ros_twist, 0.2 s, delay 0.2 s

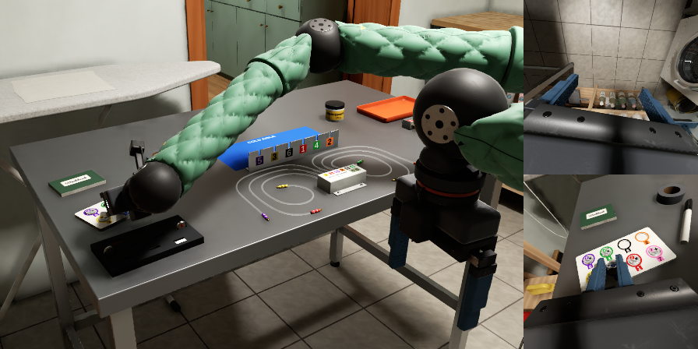R 1003 -508 32, 19 -84 -51, -98 -22 0, 19. L 745 96 167, 0 0 -100, 0 100 0, 110. Camera 1123 461 546, -37 -82 -44, -91 41 0

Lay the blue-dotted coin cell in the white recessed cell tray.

right_twist: {linear: {x: 0.001, y: 0.000, z: -0.016}, angular: {x: 0.00, y: 0.00, z: 0.00}}
right_gripper: {position: 0.016}
left_twist: {linear: {x: 0.000, y: 0.001, z: 0.000}, angular: {x: 0.00, y: 0.00, z: 0.00}}
left_gripper: {position: 0.110}
